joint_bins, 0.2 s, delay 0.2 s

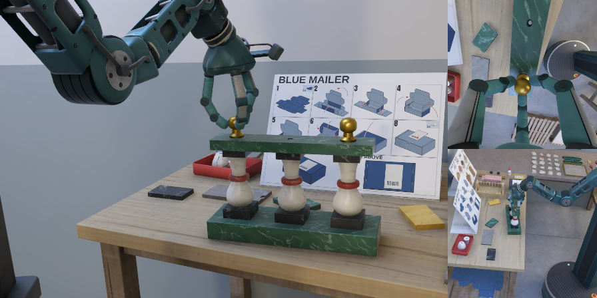R joints 32 31 87 -12 -78 -169, 512 -305 231, -2 -7 -100, -70 72 -4, 28, tips 0 -22 151, 19 11 151, -20 11 152. Torso joints 825. Base. Camera -441 -268 428, 97 -1 -25, -3 -100 -6

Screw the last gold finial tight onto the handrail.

124 131 122 110 124 153 43 128 129 128 125 126 127 132 126 126 128 128 128 128
